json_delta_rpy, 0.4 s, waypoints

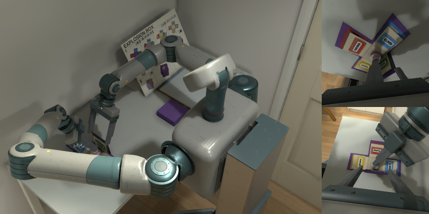R 544 100 104, 0 40 -92, 100 1 0, 96. L 544 140 58, -33 -33 -88, 71 -71 0, 0. Base. Camera -356 746 1431, 44 -52 -73, -77 -64 0

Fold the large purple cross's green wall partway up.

{"right": {"position": {"x": 1.5, "y": -24.7, "z": -3.0}, "rotation": {"roll": -3.2, "pitch": 0.2, "yaw": -0.1}, "grip": 0.72}, "left": {"position": {"x": -0.3, "y": -0.1, "z": -3.6}, "rotation": {"roll": 0.0, "pitch": -0.1, "yaw": -0.1}}, "base": {"forward": 0.1, "left": 0.0, "turn_left": 0.0}}
